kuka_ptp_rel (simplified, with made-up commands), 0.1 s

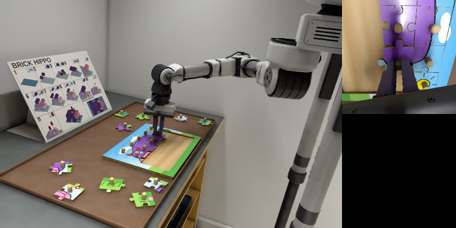R joints 68 86 -98 123 -99 86 -48, 637 -48 45, 0 -1 -100, 97 24 0, 11. Torso joints 612. Base. Camera 273 839 482, 32 -88 -35, -92 -37 10

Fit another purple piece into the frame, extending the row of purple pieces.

PTP_REL {A1 0.07, A2 -0.02, A3 0.02, A4 0.08, A5 -0.02, A6 0.02, A7 0.56}
GRIP(0.0)
